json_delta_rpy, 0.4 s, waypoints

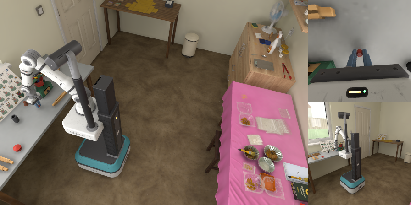R 516 41 30, -1 0 -100, 0 100 0, 17. Base. Camera -667 831 1441, 12 -63 -77, -96 -27 7

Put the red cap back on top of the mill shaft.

{"arm": {"position": {"x": 13.3, "y": -26.7, "z": 155.6}, "grip": 0.00}, "base": {"forward": 0.1, "left": 0.0, "turn_left": 0.0}}
